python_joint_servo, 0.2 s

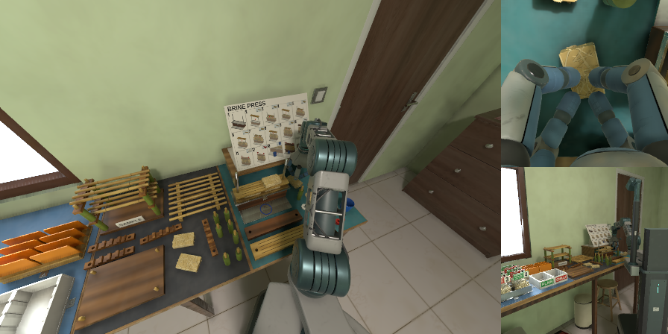R joints -36 21 38 77 0 65 -75, 639 225 76, -1 0 -100, -1 100 0, 21, tips 0 -20 158, 20 0 157, 0 20 157, -20 0 157. Torso joints 595. Base. Head 25 45. Camera 14 198 707, 64 30 -71, 42 -91 0
arm.servo_j([-0.634, 0.360, 0.667, 1.347, -0.007, 1.134, -1.303])
arm.gripper.move(0.021)
arm.move_thumb(0.000, -0.020, 0.158)
arm.move_index(0.020, 0.000, 0.157)
arm.move_middle(0.000, 0.020, 0.157)
arm.move_ring(-0.020, 0.000, 0.157)
torso.move(0.595)
base.move(0.000, 0.000, 0.000)
head.move(0.437, 0.784)

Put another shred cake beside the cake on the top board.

arm.servo_j([-0.634, 0.360, 0.671, 1.350, -0.007, 1.126, -1.304])
arm.move_middle(0.000, 0.020, 0.158)
